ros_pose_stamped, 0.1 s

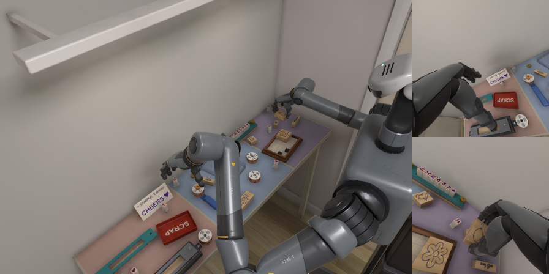R 517 -520 120, 0 -1 -100, 96 -27 1, 55, tips 17 10 124, 27 81 125, 6 81 125, -13 42 57. L 555 244 362, 0 0 -100, -100 0 0, 96, tips 17 13 122, 29 -106 123, 6 -107 125, -18 -107 121. Base. Camera 108 711 1077, 45 -60 -66, -84 -54 -8
right_pose: {position: {x: 0.5168, y: -0.5196, z: 0.1203}, orientation: {x: 0.796, y: 0.605, z: -0.003, w: 0.007}}
right_gripper: {position: 0.0546}
right_thumb: {thumb_x: 0.0171, thumb_y: 0.0100, thumb_z: 0.1237}
right_index: {index_x: 0.0267, index_y: 0.0810, index_z: 0.1247}
right_middle: {middle_x: 0.0056, middle_y: 0.0812, middle_z: 0.1248}
right_ring: {ring_x: -0.0135, ring_y: 0.0421, ring_z: 0.0571}
left_pose: {position: {x: 0.5546, y: 0.2439, z: 0.3616}, orientation: {x: 0.707, y: -0.707, z: -0.001, w: 0.000}}
left_gripper: {position: 0.0960}
left_thumb: {thumb_x: 0.0168, thumb_y: 0.0127, thumb_z: 0.1220}
left_index: {index_x: 0.0291, index_y: -0.1060, index_z: 0.1235}
left_middle: {middle_x: 0.0056, middle_y: -0.1069, middle_z: 0.1246}
left_ring: {ring_x: -0.0180, ring_y: -0.1070, ring_z: 0.1210}
base: {forward: 0.0000, left: 0.0000, turn_left: 0.000}

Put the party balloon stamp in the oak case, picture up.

right_pose: {position: {x: 0.4994, y: -0.4700, z: 0.1181}, orientation: {x: 0.777, y: 0.629, z: 0.000, w: 0.003}}
right_gripper: {position: 0.0402}
right_thumb: {thumb_x: 0.0177, thumb_y: 0.0236, thumb_z: 0.1227}
right_index: {index_x: 0.0257, index_y: 0.0731, index_z: 0.1239}
right_middle: {middle_x: 0.0056, middle_y: 0.0744, middle_z: 0.1237}
right_ring: {ring_x: -0.0133, ring_y: 0.0414, ring_z: 0.0576}
left_pose: {position: {x: 0.5549, y: 0.2439, z: 0.3614}, orientation: {x: 0.707, y: -0.707, z: 0.000, w: 0.000}}
